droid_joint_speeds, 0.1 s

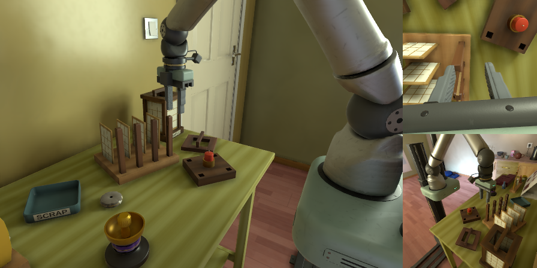R joints -32 35 -46 101 29 57 77, 552 -19 199, -1 -1 -100, -98 21 1, 40. Torso joints 524. Base. Camera 122 605 442, 43 -81 -40, -87 -49 4

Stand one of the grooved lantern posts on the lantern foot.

[0.08, 0.12, 0.05, -0.19, 0.06, 0.07, 0.02, 0.63, 0.000, 0.000, 0.000, 0.00]
